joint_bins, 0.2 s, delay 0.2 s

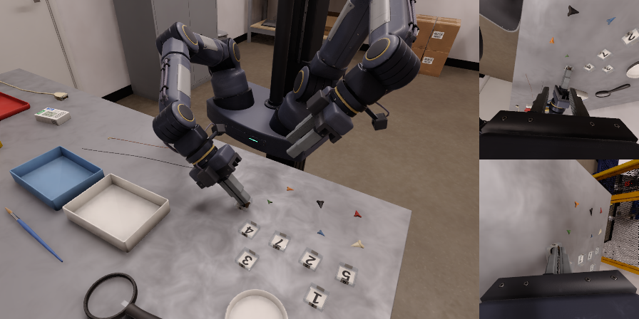R joints -28 77 21 43 7 62 11, 500 291 21, -25 65 -72, -25 67 70, 2. L joints 42 3 10 97 22 69 -96, 415 351 154, 36 -50 -78, 81 59 -1, 40. Torso joints 422. Camera 872 603 501, -60 -52 -61, -67 75 2

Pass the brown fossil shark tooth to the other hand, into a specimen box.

128 128 128 128 128 128 128 22 128 128 128 128 128 128 128 93 128
